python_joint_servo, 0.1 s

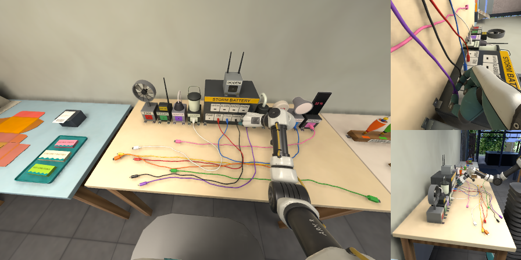R joints 39 16 77 56 -75 -107, 666 -241 44, 72 1 -69, -1 100 0, 2, tips 18 34 106, 18 58 108, 7 45 63, -10 43 55, -22 42 50. Torso joints 333. Base. Camera 94 3 582, 67 6 -74, 8 -100 -1
arm.servo_j([0.675, 0.275, 1.350, 0.972, -1.302, -1.868])
arm.gripper.move(0.002)
arm.move_thumb(0.018, 0.034, 0.106)
arm.move_index(0.018, 0.058, 0.108)
arm.move_middle(0.007, 0.045, 0.063)
arm.move_ring(-0.010, 0.043, 0.055)
arm.move_little(-0.022, 0.042, 0.050)
torso.move(0.333)
base.move(0.000, 0.000, 0.000)

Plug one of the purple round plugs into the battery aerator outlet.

arm.servo_j([0.681, 0.273, 1.340, 0.970, -1.300, -1.871])
arm.gripper.move(0.000)
arm.move_thumb(0.019, 0.046, 0.101)
arm.move_index(0.021, 0.047, 0.101)
arm.move_ring(-0.010, 0.044, 0.055)
